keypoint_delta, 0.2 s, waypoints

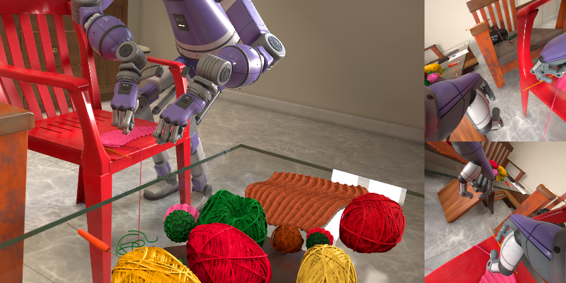R -202 374 1171, 0 100 0, -2 0 -100, 12, tips 18 28 106, 17 66 108, 6 43 75, -10 40 66. L -85 363 1073, -17 98 11, 56 0 83, 9, tips 17 -30 106, 18 -64 108, 6 -43 74, -10 -40 66. Camera 836, 2 31 95, 100 -8 0

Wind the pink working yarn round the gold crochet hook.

R498516498502500500502500500t500500500i500499500m500500500r500500500 L500501500502499504497499496t501500500i500500500m500500500r500500500
